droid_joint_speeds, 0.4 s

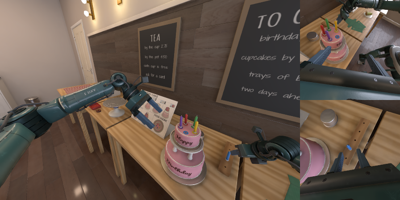R joints 36 59 -36 103 -127 69 25, 547 -349 132, 56 5 -83, 10 -99 1, 40. L joints 89 42 -72 91 -52 73 -50, 471 61 345, -12 -76 -64, -99 16 0, 110. Torso joints 392. Base. Camera 120 17 575, 90 17 -40, 19 -98 0

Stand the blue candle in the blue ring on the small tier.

[-0.01, -0.28, -0.11, -0.37, -0.22, -0.25, -0.10, 0.64, 0.00, 0.00, 0.00, 0.00, 0.00, 0.00, 0.00, 0.00, 0.000, 0.000, 0.000, 0.000]
